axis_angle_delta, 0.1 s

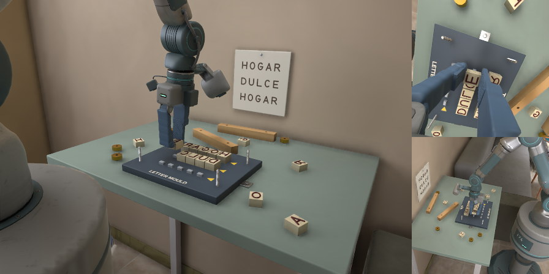R 360 -311 60, 6 6 -100, 70 -71 0, 28. Base. Camera -348 -220 311, 92 -22 -32, -22 -97 2

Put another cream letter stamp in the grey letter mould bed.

position: 0.0 0.0 -0.1; rotation: 0.35 -0.07 -0.93 0.5; gripper: 1.6
base: 0.0 0.0 0.0
